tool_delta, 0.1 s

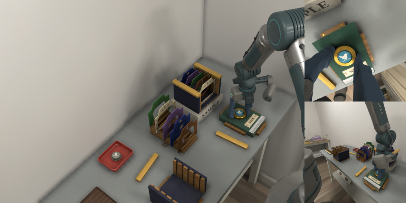R 318 1118 991, 9 100 0, 99 -9 13, 55. Base. Camera 1159, -5 72 69, 100 8 0

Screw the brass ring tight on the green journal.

R498499500500500512490 B500500500
